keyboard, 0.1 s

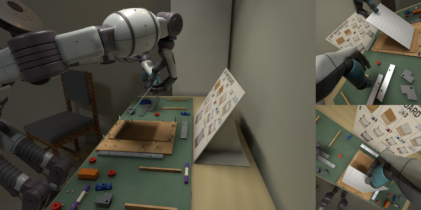R -32 228 864, -70 71 11, 70 71 -11, 0, tips 21 51 153, 29 67 154, 6 67 154. L -49 334 1154, 0 100 0, -66 0 76, 40, tips 21 -28 153, 30 -88 154, 5 -88 154. Base. Camera 1242, -1 34 94, 100 4 0

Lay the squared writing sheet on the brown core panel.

R> a3 f7 w2 i1 j2
